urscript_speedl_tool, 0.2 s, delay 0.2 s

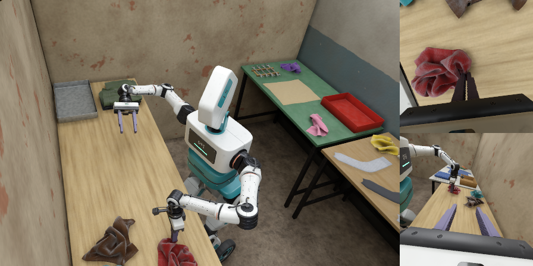R -257 1061 1190, 24 33 -91, -95 -14 -29, 59. L 24 1295 730, 4 99 -12, -33 13 94, 5. Base. Camera 2134, 7 66 75, 99 -11 0

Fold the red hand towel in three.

speedl(in_tool([0.000, 0.000, 0.000, 0.00, 0.00, 0.00]), a=5) # right
rq_move(136) # right
speedl(in_tool([0.003, -0.019, -0.207, -0.06, 0.16, 0.32]), a=5) # left
rq_move(255) # left
set_base([0.000, 0.000, 0.00])
